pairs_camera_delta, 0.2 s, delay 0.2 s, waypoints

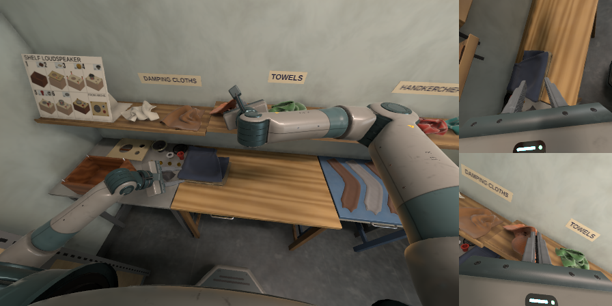R 42 -189 589, -5 -52 86, 95 -29 -12, 3. L -234 105 719, 41 5 91, 29 94 -18, 49. Base. Camera 1613, 0 -67 -74

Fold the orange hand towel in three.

R: position x=+13 y=-10 z=-44 rotation rx=-4.6 ry=+4.7 rz=-9.7 grip=-2 | L: position x=+0 y=+0 z=+0 grip=-1 | base forward=+0 left=+0 turn_left=+0.0
